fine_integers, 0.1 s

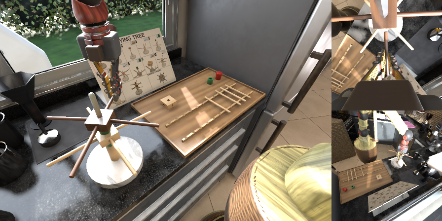R 569 288 224, 0 0 -100, 67 74 0, 9. Camera 115 404 536, 61 -43 -67, -58 -81 -1
56876,28763,22423,11243,29291,-58,858

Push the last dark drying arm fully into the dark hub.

56457,29107,22384,11231,29295,-58,0
